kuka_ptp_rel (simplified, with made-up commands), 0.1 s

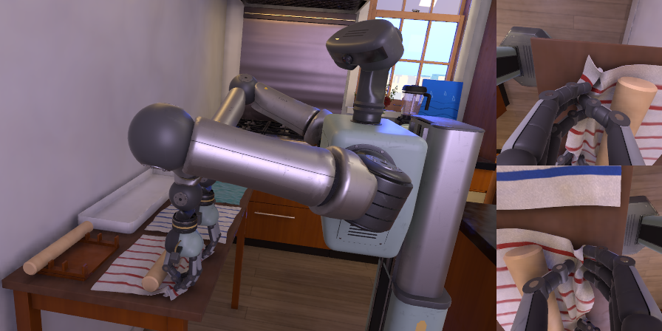R joints 113 21 -125 117 -57 8 2, 440 -98 18, 0 0 -100, -100 0 0, 13, tips 0 -16 145, 23 14 147, 0 14 147, -23 13 147. L joints 106 22 -115 115 -66 6 1, 439 76 18, -1 -1 -100, 100 0 -1, 0, tips 0 8 144, 23 8 141, 0 -8 147, -23 11 141. Torso joints 684. Base. Camera 210 829 545, 12 -96 -27, -99 -14 8

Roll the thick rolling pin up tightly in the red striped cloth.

R: PTP_REL {A1 0.01, A2 -0.07, A3 0.05, A4 -0.08, A5 -0.02, A6 0.06, A7 0.02}
R: GRIP(2.7)
R: SET_thumb({thumb_x 0.0, thumb_y 1.1, thumb_z 0.0})
R: SET_index({index_x 0.0, index_y -1.1, index_z -0.1})
R: SET_middle({middle_x 0.0, middle_y -1.2, middle_z -0.1})
R: SET_ring({ring_x 0.0, ring_y -1.2, ring_z -0.1})
